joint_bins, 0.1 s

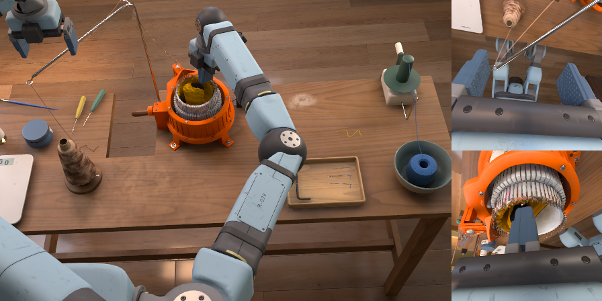R joints 77 26 -69 53 84 -98 -106, 774 -279 939, -14 17 -98, -75 -66 0, 0. L joints 115 14 -95 75 -67 98 -118, 628 27 1228, 0 0 -100, 0 -100 0, 94. Torso joints 251. Camera -175 -382 2021, 55 4 -84, -2 -100 -6

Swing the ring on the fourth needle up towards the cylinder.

128 128 128 127 128 128 128 1 128 128 128 128 128 128 128 255 128
